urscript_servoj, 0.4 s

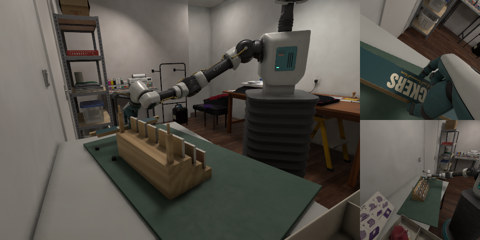R joints 14 57 63 14 -97 112, 282 -758 95, 4 -13 -99, -70 -71 7, 32, tips 15 15 125, 16 79 125, 7 44 63, -10 41 57, -22 41 51. Torso joints 395. Base. Camera 1102 -246 387, -92 -26 -29, -26 96 -4
servoj([0.2454, 1.0000, 1.0978, 0.2524, -1.6994, 1.9633])
rq_move(170)
set_thumb([0.015, 0.015, 0.125])
set_index([0.016, 0.079, 0.125])
set_middle([0.007, 0.044, 0.063])
set_ring([-0.010, 0.041, 0.057])
set_little([-0.022, 0.041, 0.051])
set_torso([0.395])
set_base([0.000, 0.000, 0.0000])

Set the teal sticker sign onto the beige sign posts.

servoj([0.3293, 1.0797, 1.1947, 0.2771, -1.7975, 1.6984])
rq_move(209)
set_thumb([0.017, 0.042, 0.119])
set_index([0.017, 0.053, 0.119])
set_ring([-0.011, 0.042, 0.056])
set_little([-0.021, 0.041, 0.051])
set_base([0.000, 0.000, 0.0003])
